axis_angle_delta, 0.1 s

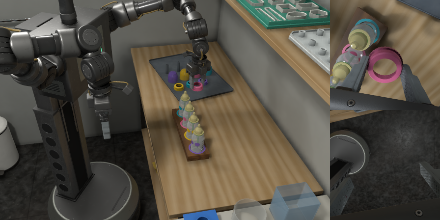R 394 -361 1180, 0 0 -100, 53 -85 0, 110. L 542 246 996, 0 0 -100, 63 77 0, 52. Base. Camera 854 -1061 1855, -27 75 -61, 94 35 1

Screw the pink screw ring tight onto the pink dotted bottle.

right position: 0.0 0.0 0.0
left position: -0.2 -5.5 1.2; rotation: 0.00 0.00 1.00 9.5; gripper: 4.4
base: 0.0 0.0 0.0
